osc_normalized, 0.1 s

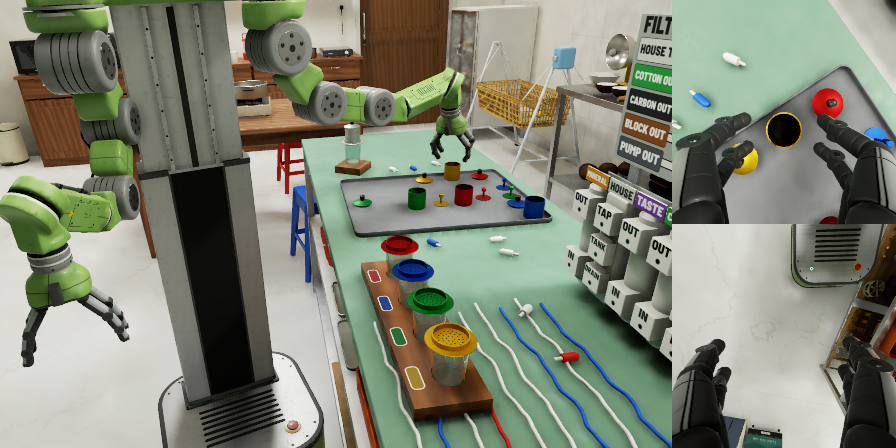R 357 -286 58, 0 0 -100, 0 100 0, 126, tips 18 -74 147, 18 74 147, -18 74 147, -18 -74 147. L -122 824 93, -21 27 -94, 79 61 0, 73, tips 19 44 146, 18 -45 146, -18 -44 147, -18 44 146. Base. Camera 1167 -124 579, -84 34 -42, 39 92 -4

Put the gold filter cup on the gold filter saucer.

[0.000, 0.000, 0.000, 0.000, 0.000, 0.000, -1.00, 0.000, 0.000, 0.000, 0.000, 0.000, 0.000, 0.000, 0.000, 0.000, 0.000, 0.000, 0.000, 0.000, -0.001, -0.031, 0.000, 0.000, 0.000, -0.09, 0.000, -0.022, 0.000, 0.000, 0.017, 0.000, 0.000, 0.018, 0.000, 0.000, -0.020, 0.000, 0.000, 0.000, 0.000]
